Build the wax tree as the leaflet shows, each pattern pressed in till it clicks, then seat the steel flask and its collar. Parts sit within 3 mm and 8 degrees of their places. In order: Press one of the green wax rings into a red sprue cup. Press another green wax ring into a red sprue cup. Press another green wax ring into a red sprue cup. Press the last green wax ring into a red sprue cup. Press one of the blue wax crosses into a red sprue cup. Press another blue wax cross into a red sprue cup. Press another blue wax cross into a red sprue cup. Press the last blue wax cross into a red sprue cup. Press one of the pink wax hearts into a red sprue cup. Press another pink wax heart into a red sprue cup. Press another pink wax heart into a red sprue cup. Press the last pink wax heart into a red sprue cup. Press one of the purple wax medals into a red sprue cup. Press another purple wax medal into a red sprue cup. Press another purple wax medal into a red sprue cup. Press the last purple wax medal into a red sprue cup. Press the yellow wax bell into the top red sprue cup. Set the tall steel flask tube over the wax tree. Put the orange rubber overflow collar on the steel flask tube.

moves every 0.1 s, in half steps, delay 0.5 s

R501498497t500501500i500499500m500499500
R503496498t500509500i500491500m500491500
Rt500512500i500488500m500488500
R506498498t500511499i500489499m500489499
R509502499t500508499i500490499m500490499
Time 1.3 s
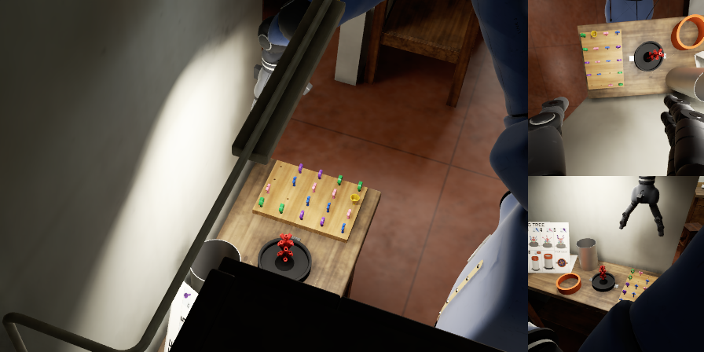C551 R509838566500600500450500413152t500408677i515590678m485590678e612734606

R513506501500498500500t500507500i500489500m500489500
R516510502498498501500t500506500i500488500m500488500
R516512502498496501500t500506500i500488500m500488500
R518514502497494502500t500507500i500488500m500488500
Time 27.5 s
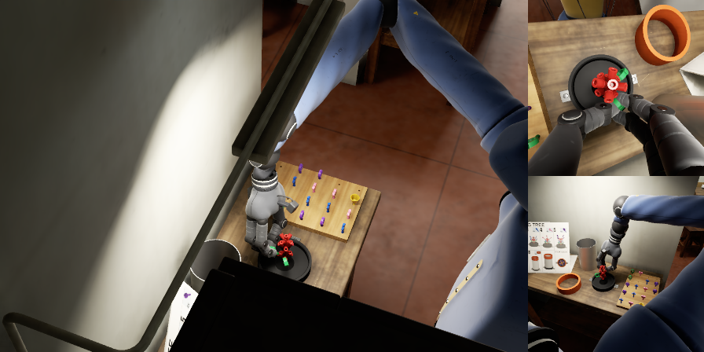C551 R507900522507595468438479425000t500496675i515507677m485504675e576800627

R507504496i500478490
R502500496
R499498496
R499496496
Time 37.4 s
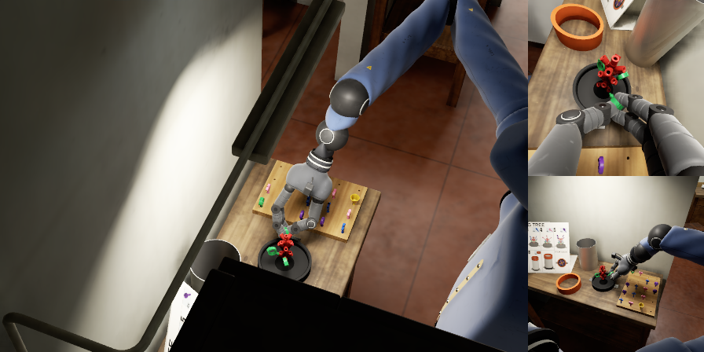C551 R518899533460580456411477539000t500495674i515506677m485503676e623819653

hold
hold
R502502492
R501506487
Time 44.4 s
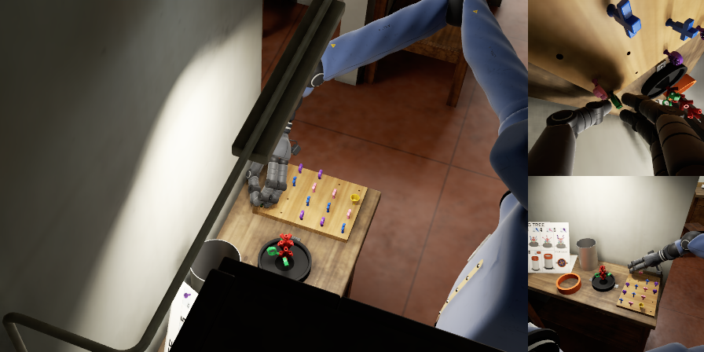C551 R502906563473567431554451432014t500481677i515518678m485517678e630822654

R501496497i500495500m500496500
R501482497i500495500
R501468497t500510496i500493497m500492497
R507450493501498502500t500519490i500486493m500485493
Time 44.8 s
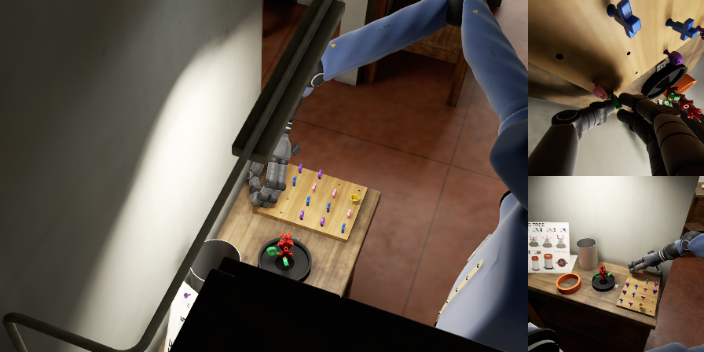C551 R502906563473567431554451432002t500488677i515513678m485512678e630822654

R516442485505496504500t500519490e514470500
R531446475518486512500t500519490i500486493m500486493e516452499
R545456466530474521500i500486493
R547470462541464526500t500519490i500485493m500486493
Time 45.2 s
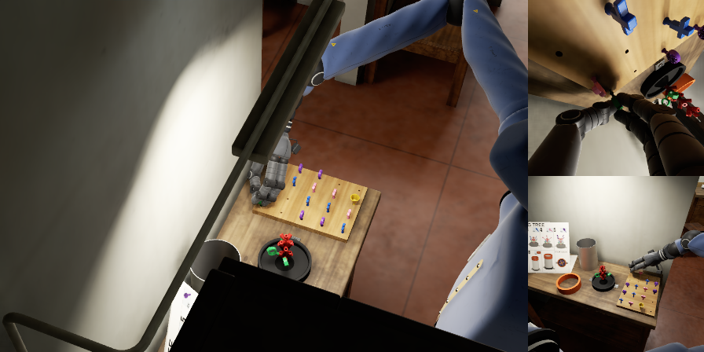C551 R502904563473567431554451432000t500491677i515508678m485507678e630822654

R547478462550456529500t500521488i500483492m500484492
R545484463554450527500t500524486i500481491m500482491
R545486463553448522500t500524485i500480490m500481490e460418472
R544486461553446518500e450412464
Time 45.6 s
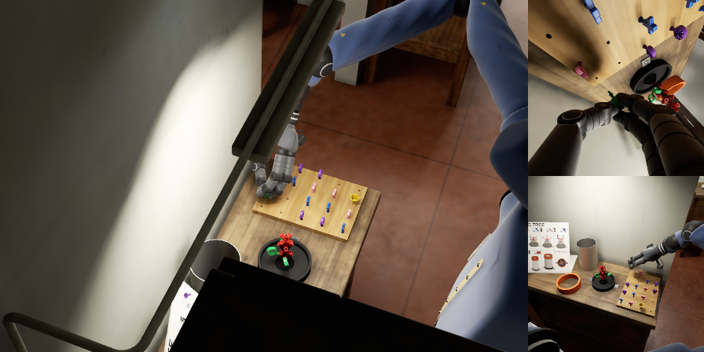C551 R507894560473571435561460432000t500495675i515507677m485504677e633815654

R546486460553444515500e444410458
R544486461553444511500
R545486463553442508500
R543488460552440502500
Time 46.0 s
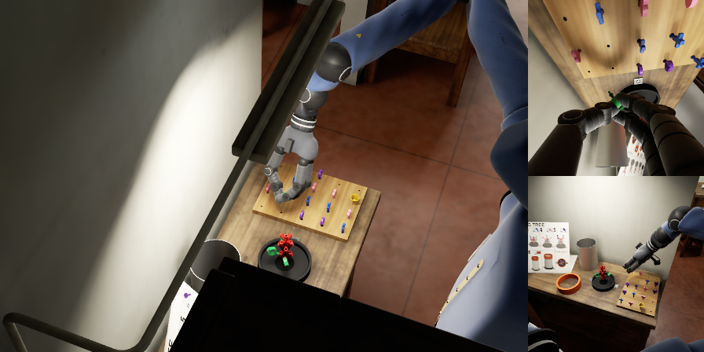C551 R516890553475585454586498449000t500496675i515507677m485504677e630801651

R542490458551440497500
R535492455549444494500e395428409
R530496451545446492500e391434397
R521502452540450488500
